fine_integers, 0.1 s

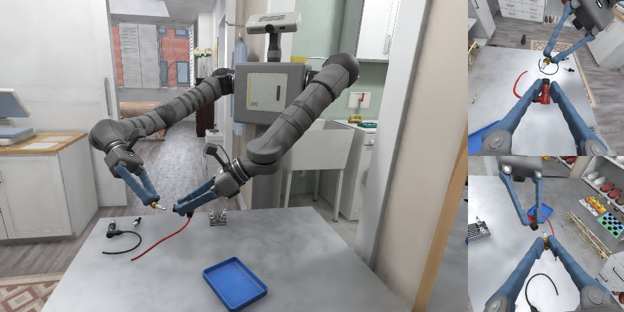R 740 -91 148, 21 81 -55, 90 6 43, 8. L 707 -12 130, 33 -74 -58, -91 -42 2, 16. Camera 1204 357 456, -87 -40 -29, -42 91 3
73980,-9073,14761,-14838,-19947,-12466,796,70731,-1224,12993,20426,-12889,10334,1589

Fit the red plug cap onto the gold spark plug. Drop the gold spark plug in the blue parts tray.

73593,-9165,15685,-13783,-21027,-12306,16,71415,-859,13572,18663,-14455,9820,0
